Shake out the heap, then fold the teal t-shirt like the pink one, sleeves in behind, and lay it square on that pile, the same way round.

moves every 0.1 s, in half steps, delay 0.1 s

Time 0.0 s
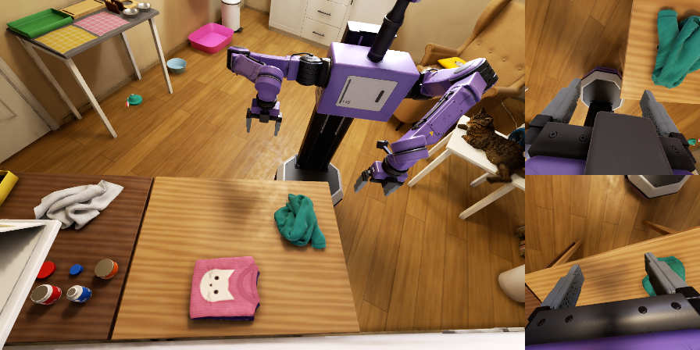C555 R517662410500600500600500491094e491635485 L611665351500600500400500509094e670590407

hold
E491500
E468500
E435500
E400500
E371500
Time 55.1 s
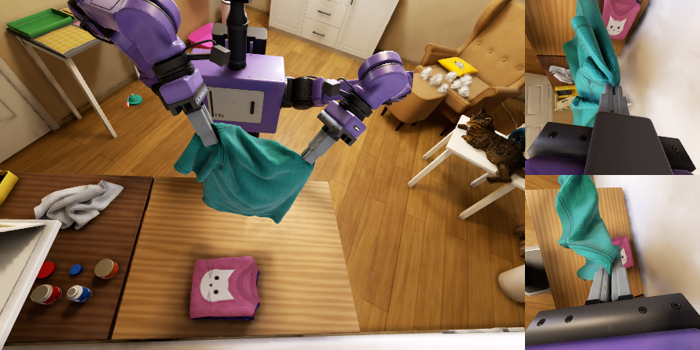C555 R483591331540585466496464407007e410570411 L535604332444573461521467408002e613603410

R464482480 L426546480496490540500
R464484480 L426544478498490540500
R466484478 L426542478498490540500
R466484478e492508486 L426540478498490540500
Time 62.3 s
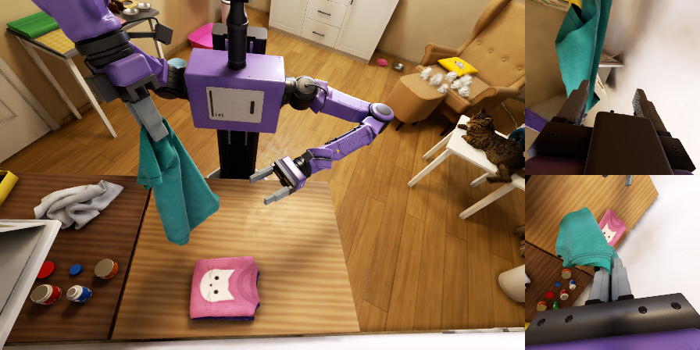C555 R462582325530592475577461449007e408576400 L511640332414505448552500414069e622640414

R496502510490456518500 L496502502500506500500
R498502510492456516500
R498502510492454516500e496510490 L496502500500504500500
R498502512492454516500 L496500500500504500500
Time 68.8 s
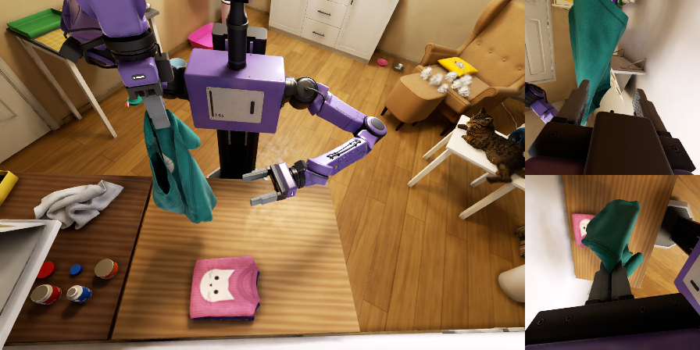C555 R460586336509599488471514595007e410579395 L504642333405505469531500405069e618649406

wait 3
L494498492500506500500
L486496482498512500500
L474494468498522500500
L466494460500528500497
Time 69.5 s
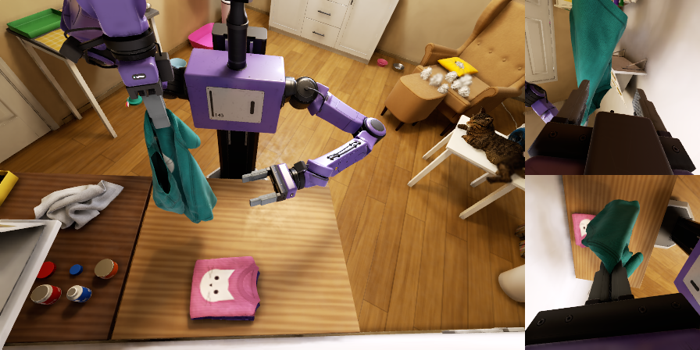C555 R460586336509599488471514595007e410579395 L503642332404505471529500404069e617650404

L460494454500532500500
L460492454500532500497
L460492452500532500500
L460490454500534500500
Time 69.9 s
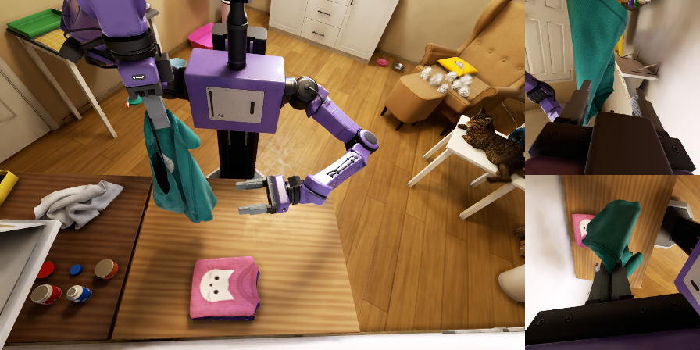C555 R460586336509599488471514595007e410579395 L497641325401505488512500401065e607654392

L460492452500534500500e412504422
L460492454500532500500
L466494460500528500500
L474494470500522500497
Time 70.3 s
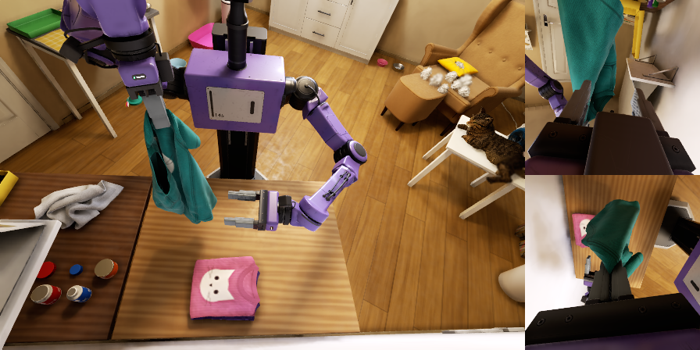C555 R460586336509599488471514595007e410579395 L490639317400505508492500400065e593655379

L486496484
hold
hold
hold
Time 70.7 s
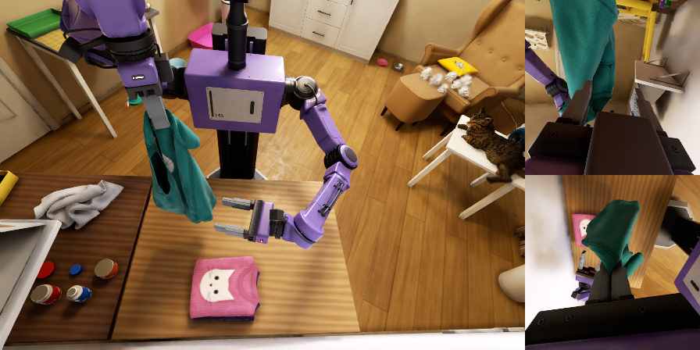C555 R460586336509599488471514595007e410579395 L486639313402505518482500402062e584653373

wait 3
L500500500
hold
hold
R502500504 L496500504500504500500
